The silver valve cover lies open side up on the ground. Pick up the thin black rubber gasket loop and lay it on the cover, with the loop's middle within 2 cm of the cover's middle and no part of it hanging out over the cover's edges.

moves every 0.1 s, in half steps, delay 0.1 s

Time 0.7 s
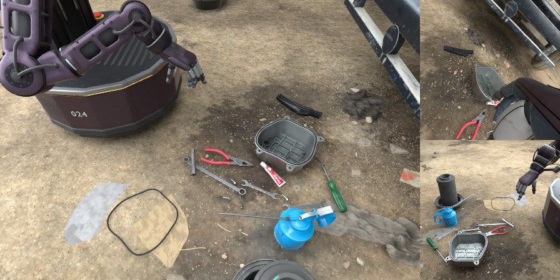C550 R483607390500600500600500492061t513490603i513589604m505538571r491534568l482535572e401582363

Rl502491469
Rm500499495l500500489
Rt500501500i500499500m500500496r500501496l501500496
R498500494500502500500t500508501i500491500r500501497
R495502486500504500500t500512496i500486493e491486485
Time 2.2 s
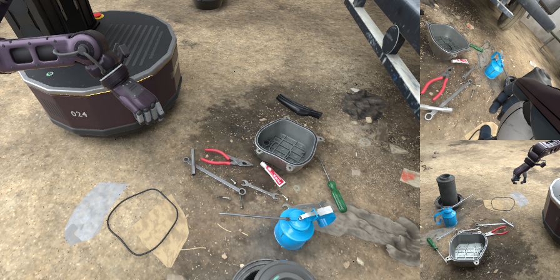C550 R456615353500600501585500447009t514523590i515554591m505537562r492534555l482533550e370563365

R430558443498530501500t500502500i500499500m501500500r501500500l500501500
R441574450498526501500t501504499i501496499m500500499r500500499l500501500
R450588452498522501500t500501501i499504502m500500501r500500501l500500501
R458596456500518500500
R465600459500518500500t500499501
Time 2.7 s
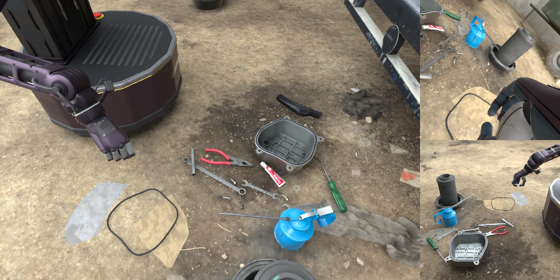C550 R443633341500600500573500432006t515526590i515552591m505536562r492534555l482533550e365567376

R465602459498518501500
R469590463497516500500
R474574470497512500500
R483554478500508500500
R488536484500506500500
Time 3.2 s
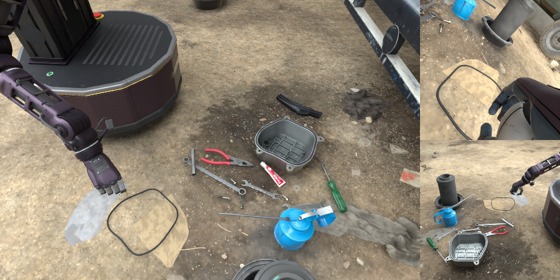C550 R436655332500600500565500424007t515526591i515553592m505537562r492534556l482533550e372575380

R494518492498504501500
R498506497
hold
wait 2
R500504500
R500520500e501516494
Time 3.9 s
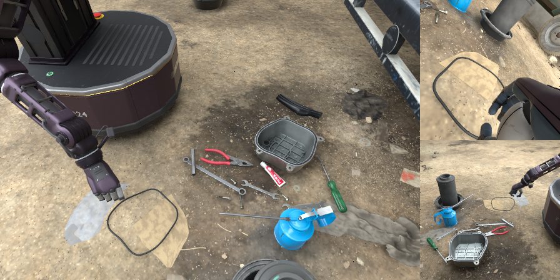C550 R435657331500600500563500423007t515526591i515553592m505537562r492534556l482533550e373577380

R500536500e501534494
R500546500e500546497
R500546500e502546499
R500538500e498540497
R500522500e496526498
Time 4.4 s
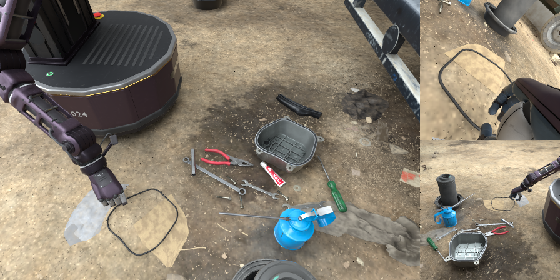C550 R435668331500600500563500422007t515526591i515553592m505537562r492534556l482533550e373587380

hold
hold
hold
hold
hold
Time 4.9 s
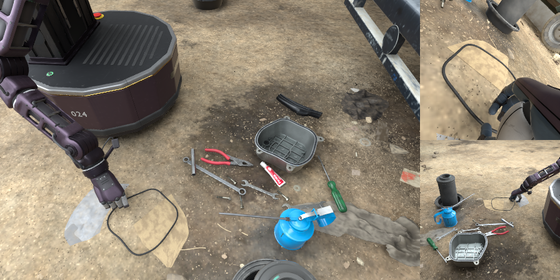C550 R435669331500600500563500423007t515526591i515553592m505537562r492534556l482533550e373588380

R503506500
R504514502
R504520502
R503520500
R500514500
R498508501
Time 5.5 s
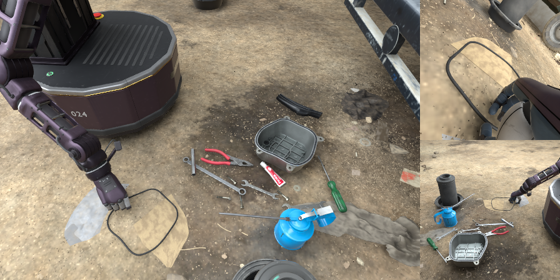C550 R436672331500600499563500423007t515526590i515553591m505537562r492534556l482533550e375590380

R498506501
R498504501t500502500i500499501
R498502501t500505501i500496501
hold
R498502501i501496500
Rt500502500i501495500
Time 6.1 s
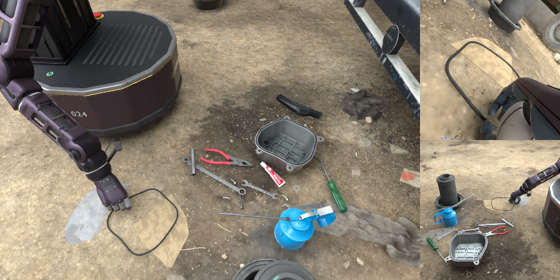C550 R436672331500600499563499423001t515530591i515551591m505536562r492534556l482533550e375590380

R498502501t500502499i501495500
Rt500503500i500496501
R498500501i500496500
Rt500503500i500495500
R498502501t500504500
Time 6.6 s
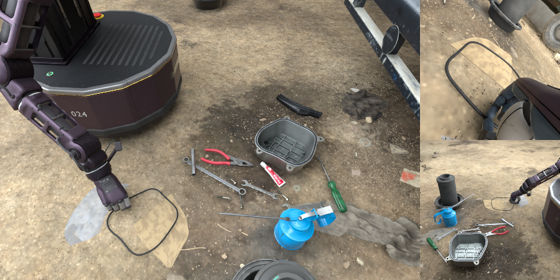C550 R436672331500600500563500423000t514533592i516545593m505536562r492534556l482533550e375590380

Rt500505500i501495499
Rt500501499i500499499
Rt501504498i501496498m500500499r500500499l500500499
Rt501505497i501494497m500500497r500500497l500500498
R498500501l501500498
Rm500500497l501500498
Rm500500497r500500498l501500498
Rr500500498l500500498
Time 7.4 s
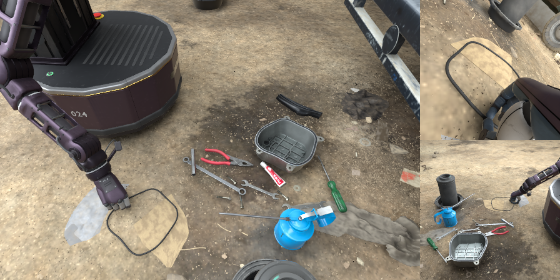C550 R436672331500600500563500423000t515533591i516545592m505537559r492534553l483533548e375590380

Rm500500497r500500498l500500498
Rr500500498l500500498
R500498500m500500498l500501498
R503494498m500501498r500501499
R508488494m500501499
R514476489r500501499l500501499
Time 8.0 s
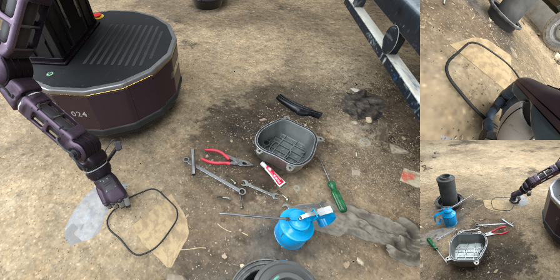C550 R436671331500600500563500422000t515533591i516545593m506537554r492534549l482534544e375589379

R518464484500498500500
R526452478r499501499
R534440471499498498500
R541430465499496498500
R547422459499496498500
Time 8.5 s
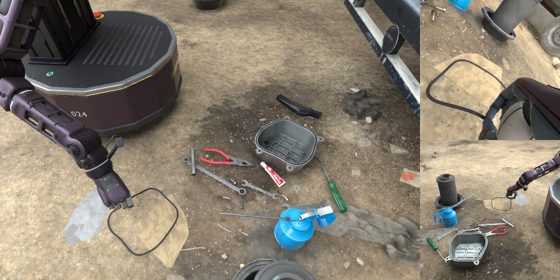C550 R445656324501600499565499424000t515533591i516545593m506538554r491535548l482535544e375584371

R551414455499496498500
R553410454499496498500
R553408457499494498500
R549406459499494498500
R547404463498494497500e519448442
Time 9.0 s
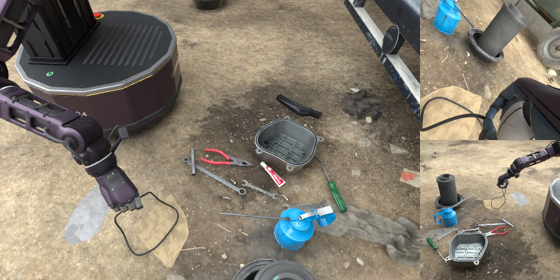C550 R456635313502600498568497426000t515533591i516545593m506538554r491535548l482535544e379575356

R544404471498494497500
R543408484498492497500
R542414498499492498500
R544418514496492498500e519492482
R546426530496494498500e523506490
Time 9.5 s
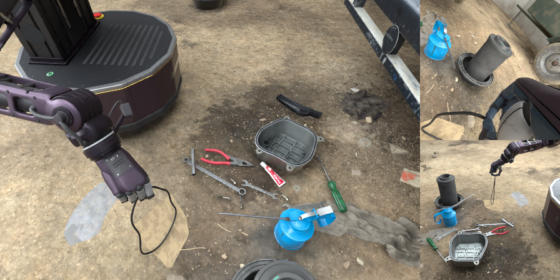C550 R467613311505600496572494431000t515533591i516545593m506538554r491535548l482535544e383565346

R550434545498494497500
R554440557499492498500
R560450570499492498500e543478467
R566458575499492498500e553472461
R573466575498494497500e567478463
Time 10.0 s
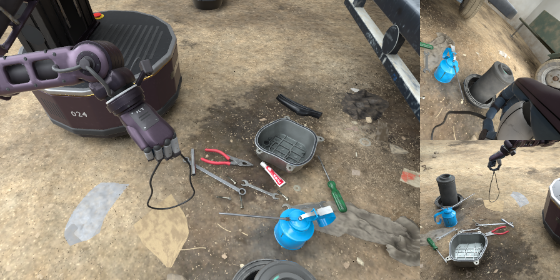C550 R482598325507600495576491436000t515533591i516545593m506538554r491535548l482535544e393563340

R579472573499494496500e583476463
R584478566500492497500e593458460
R585482558499492498500e599438461
R573488542e590440473
R561492526499498498500e568478490
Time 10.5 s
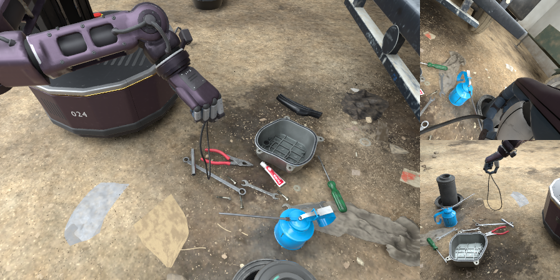C550 R502593341509599493579489440000t514533591i516545593m506538554r491535548l482535544e416551331

R557496521500498497500t501506497e556532510
R571498526500496497500e566562523
R591502533500494497500e586558529
R607502533498492497500e601540533
R611502535498492497500e603518534
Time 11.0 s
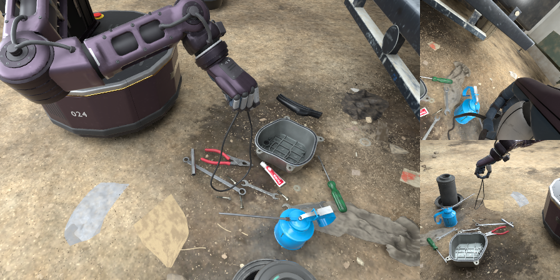C550 R522593347510599493581488443000t514533591i516545593m506538554r491535548l482535544e436562336

R610502534498494497500e598504535
R611502533499494496500e596496539
R611502533499494496500e594500549
R611502533499494496500e592504560
R609502532498494497500
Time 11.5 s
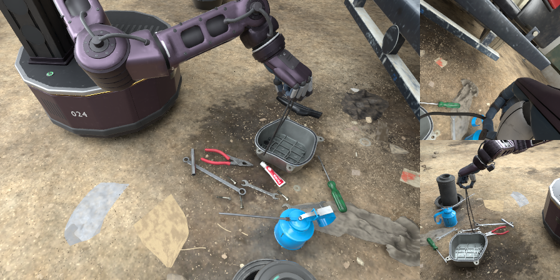C550 R550594356512599492584486447000t515533591i516545593m506538554r491535548l482535544e461562348

R602504530498496497500
R592502527498496497500
R581502523499496496500
R566502520499496496500
R552504515
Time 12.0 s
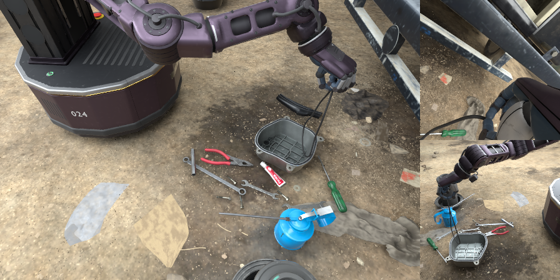C550 R574594363514599492586484451000t515533591i516545593m506538554r491535548l482535544e479559365

R537504512
R523504507499498498500
R514502505
hold
hold
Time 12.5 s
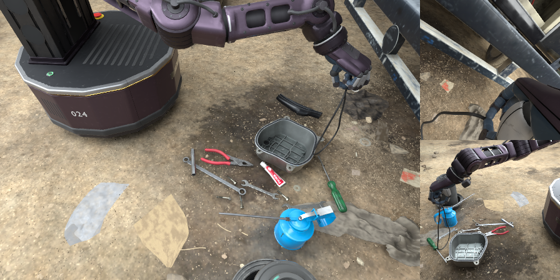C550 R579595364515599491586483452000t515533591i516545593m506538554r491535548l482535544e484557372

hold
hold
hold
hold
hold
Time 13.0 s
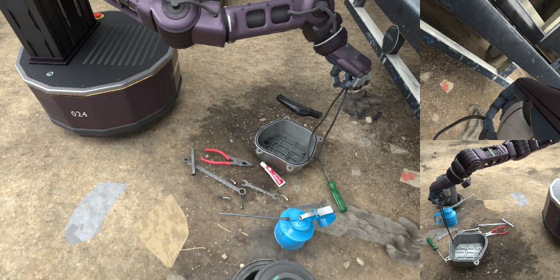C550 R579595364515599491586483452000t515533591i516545593m506538554r491535548l482535544e484557372

hold
hold
hold
hold
hold
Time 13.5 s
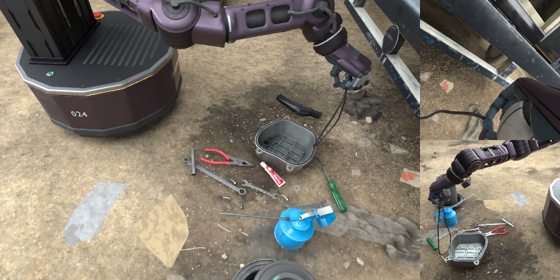C550 R579595364515599491586483452000t515533591i516545593m506538554r491535548l482535544e484557372

hold
hold
hold
hold
hold
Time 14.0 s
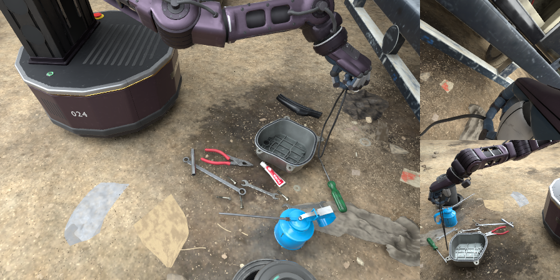C550 R579595364515599491586483452000t515533591i516545593m506538554r491535548l482535544e484557372

hold
hold
hold
hold
hold
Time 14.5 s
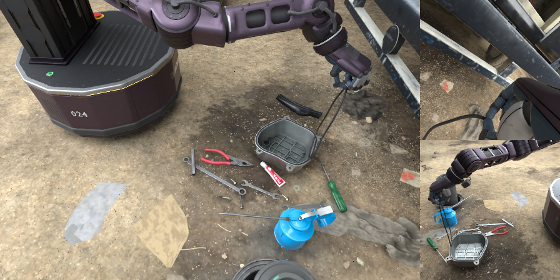C550 R579595364515599491586483452000t515533591i516545593m506538554r491535548l482535544e484557372

hold
hold
hold
hold
hold
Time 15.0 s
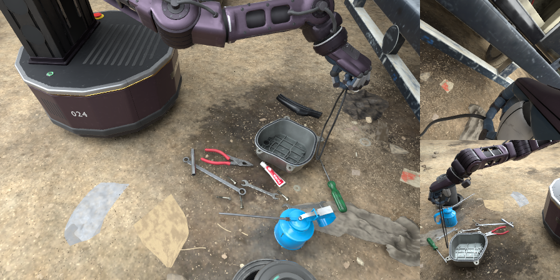C550 R579595364515599491586483452000t515533591i516545593m506538554r491535548l482535544e484557372

hold
hold
hold
hold
hold
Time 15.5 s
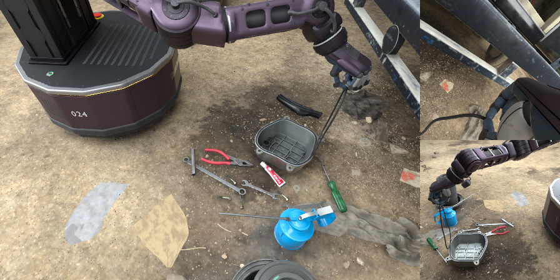C550 R579595364515599491586483452000t515533591i516545593m506538554r491535548l482535544e484557372

hold
hold
hold
hold
hold
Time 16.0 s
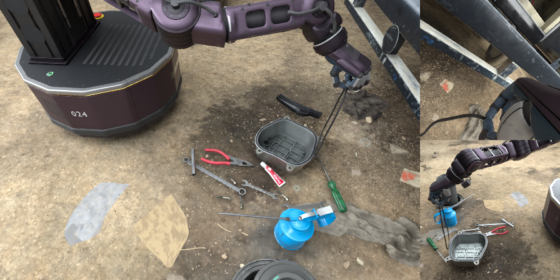C550 R579595364515599491586483452000t515533591i516545593m506538554r491535548l482535544e484557372

hold
hold
hold
hold
hold
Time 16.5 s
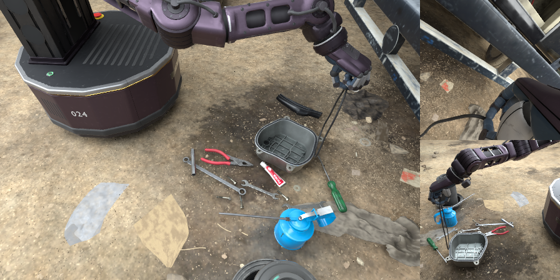C550 R579595364515599491586483452000t515533591i516545593m506538554r491535548l482535544e484557372

hold
hold
hold
hold
hold
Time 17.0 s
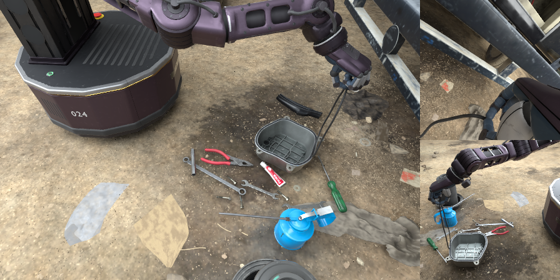C550 R579595364515599491586483452000t515533591i516545593m506538554r491535548l482535544e484557372

hold
hold
hold
hold
hold
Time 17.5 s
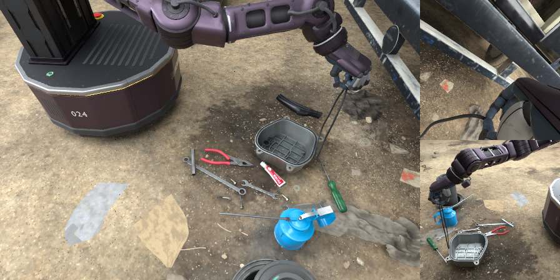C550 R579595364515599491586483452000t515533591i516545593m506538554r491535548l482535544e484557372

hold
hold
hold
hold
hold
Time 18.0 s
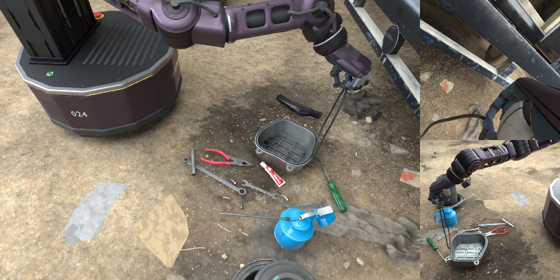C550 R579595364515599491586483452000t515533591i516545593m506538554r491535548l482535544e484557372

hold
hold
hold
hold
R497498500500502500500
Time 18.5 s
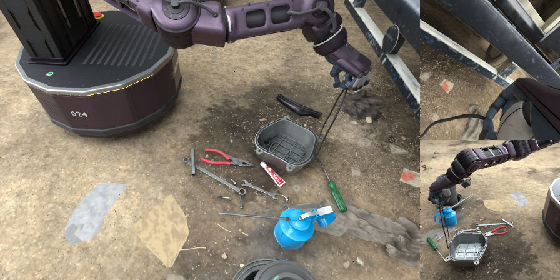C550 R579595364515599491586483452000t515533591i516545593m506538554r491535548l482535544e484557372

hold
R497500500500502500500
R497502500
R497502500500502500500
R499502498
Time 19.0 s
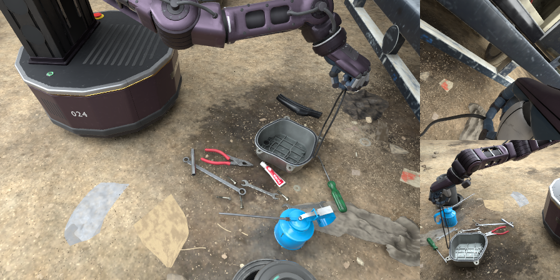C550 R578595364515599491585483450000t515533591i516545593m506538554r491535548l482535544e484558372

R497504500
R497508500
R497510500
R500514500
R500518503
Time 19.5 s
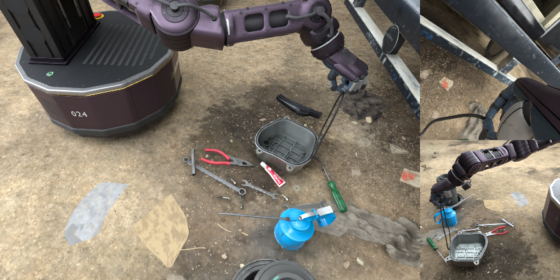C550 R578598363514599491585483450000t515533591i516545592m506538554r491535548l482535544e484559372

R498518504500502500500
R494516505
R492516506500502500500
R488516507500502500500
R487514510501504502500
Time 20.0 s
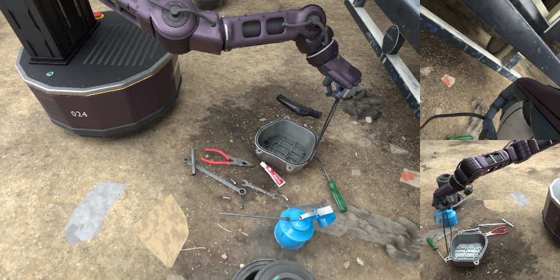C550 R576603364514599491584483449000t515533591i516545592m506538554r491535548l482535544e483561372

R486514508
R489514509501502502500
R488514507501502502500
R489514509
R491516507500504500500
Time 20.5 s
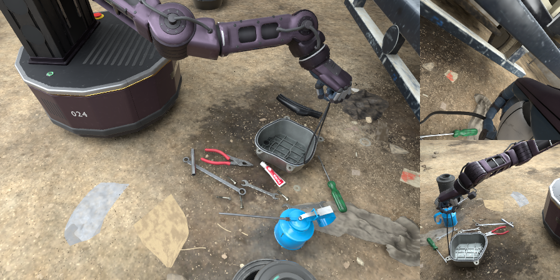C550 R573607367513599492583485446000t515533591i516545592m506538554r491535548l482535544e481564372

R491516507
R491516507501502502500
R489518506500502503500
R489520509
R486524511501504502500
